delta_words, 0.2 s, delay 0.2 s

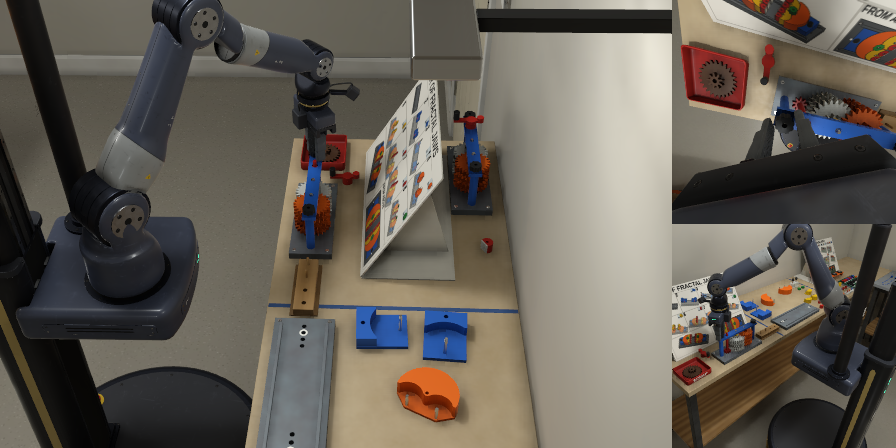R -69 1096 1473, 0 100 0, 46 0 -89, 32. Base. Camera 2022, -2 67 75, 100 2 0

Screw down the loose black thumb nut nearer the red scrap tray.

R right 1 down 1 tipaway 0 close 13 B500500500
